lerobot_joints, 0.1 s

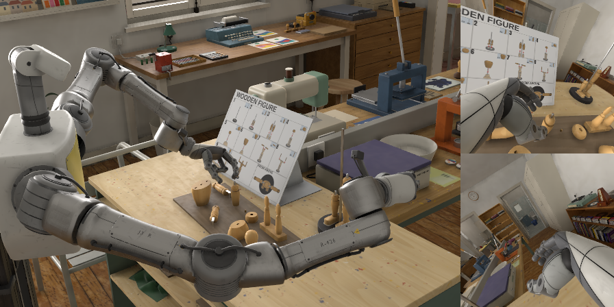R joints 64 44 -43 51 -63 36 -157, 871 -154 281, 14 91 -39, 99 -15 1, 39, tips 14 23 134, 26 78 136, 7 78 135, -11 43 71. L joints 48 99 -71 126 -165 20 -36, 540 345 95, 34 -68 -65, -90 -44 0, 40, tips 14 -23 134, 26 -79 135, 7 -79 135, -11 -43 71. Torso joints 682. Base. Camera 328 -1374 939, 12 91 -40, 99 -15 -5
{"right_j1.pos": 64.2, "right_j2.pos": 43.7, "right_j3.pos": -43.4, "right_j4.pos": 51.0, "right_j5.pos": -63.5, "right_j6.pos": 36.2, "right_j7.pos": -157.3, "right_grip.pos": 37, "right_thumb_x.pos": 14.0, "right_thumb_y.pos": 23.0, "right_thumb_z.pos": 134.2, "right_index_x.pos": 25.7, "right_index_y.pos": 77.8, "right_index_z.pos": 135.6, "right_middle_x.pos": 6.6, "right_middle_y.pos": 77.8, "right_middle_z.pos": 135.2, "right_ring_x.pos": -10.7, "right_ring_y.pos": 43.4, "right_ring_z.pos": 71.4, "left_j1.pos": 48.2, "left_j2.pos": 99.1, "left_j3.pos": -70.9, "left_j4.pos": 125.6, "left_j5.pos": -165.2, "left_j6.pos": 19.5, "left_j7.pos": -36.4, "left_grip.pos": 39, "left_thumb_x.pos": 14.0, "left_thumb_y.pos": -22.9, "left_thumb_z.pos": 134.4, "left_index_x.pos": 26.0, "left_index_y.pos": -79.2, "left_index_z.pos": 135.3, "left_middle_x.pos": 7.3, "left_middle_y.pos": -79.2, "left_middle_z.pos": 135.3, "left_ring_x.pos": -10.7, "left_ring_y.pos": -43.3, "left_ring_z.pos": 71.3, "t1.pos": 681.9, "forward.pos": 0.0, "left.pos": 0.0, "turn_left.pos": 0.0}

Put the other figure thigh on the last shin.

{"right_j1.pos": 64.2, "right_j2.pos": 43.7, "right_j3.pos": -43.4, "right_j4.pos": 50.9, "right_j5.pos": -63.5, "right_j6.pos": 36.2, "right_j7.pos": -157.3, "right_grip.pos": 37, "right_thumb_x.pos": 14.4, "right_thumb_y.pos": 23.0, "right_thumb_z.pos": 134.3, "right_index_x.pos": 25.8, "right_index_y.pos": 78.6, "right_index_z.pos": 135.0, "right_middle_x.pos": 6.6, "right_middle_y.pos": 77.9, "right_middle_z.pos": 135.1, "right_ring_x.pos": -10.7, "right_ring_y.pos": 43.6, "right_ring_z.pos": 71.4, "left_j1.pos": 43.1, "left_j2.pos": 94.8, "left_j3.pos": -66.1, "left_j4.pos": 124.5, "left_j5.pos": -165.7, "left_j6.pos": 22.3, "left_j7.pos": -38.0, "left_grip.pos": 30, "left_thumb_x.pos": 14.3, "left_thumb_y.pos": -28.3, "left_thumb_z.pos": 133.0, "left_index_x.pos": 25.5, "left_index_y.pos": -77.6, "left_index_z.pos": 134.8, "left_middle_x.pos": 6.8, "left_middle_y.pos": -77.6, "left_middle_z.pos": 134.8, "left_ring_x.pos": -10.7, "left_ring_y.pos": -43.6, "left_ring_z.pos": 71.0, "t1.pos": 681.8, "forward.pos": 0.0, "left.pos": 0.0, "turn_left.pos": 0.0}
